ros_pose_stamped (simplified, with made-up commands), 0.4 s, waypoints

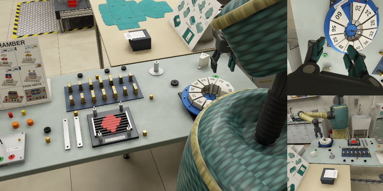R 589 -451 163, -1 1 -100, 43 90 0, 66. Base. Camera -159 391 899, 66 -39 -64, -51 -86 -1
pose: {position: {x: 0.5887, y: -0.4513, z: 0.1635}, orientation: {x: -0.218, y: -0.976, z: -0.002, w: 0.007}}
gripper: {position: 0.0664}
base: {forward: 0.0000, left: 0.0000, turn_left: 0.000}

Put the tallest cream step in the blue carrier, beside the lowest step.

pose: {position: {x: 0.7019, y: -0.5071, z: 0.1598}, orientation: {x: 0.002, y: -1.000, z: -0.002, w: 0.001}}
base: {forward: 0.0001, left: 0.0000, turn_left: 0.001}
